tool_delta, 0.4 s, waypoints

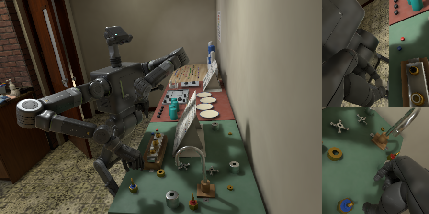R -188 616 838, 0 100 1, 99 0 -10, 31, tips 15 15 124, 15 78 125, 6 43 74, -10 40 66, -22 39 60. L -139 493 1163, 0 100 0, 29 0 -96, 6, tips 17 -31 124, 16 -61 126, 6 -45 63, -10 -43 56, -22 -42 51. Base. Camera 747, -4 36 93, 99 11 0

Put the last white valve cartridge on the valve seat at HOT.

R499500500500500500501t500500500i500500500m500500500r500500500l500500500 L500501500500500500494t500487496i502514496m500500500r500501500l501501500 B501499628
